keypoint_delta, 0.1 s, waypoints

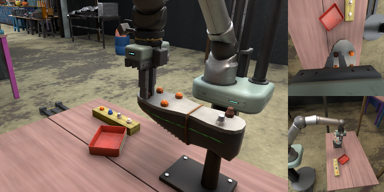R 11 213 517, 0 100 0, 64 0 77, 15. Base. Camera 430, 1 40 92, 100 -2 0

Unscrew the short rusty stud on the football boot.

R499499500529499507476499492 B500500500
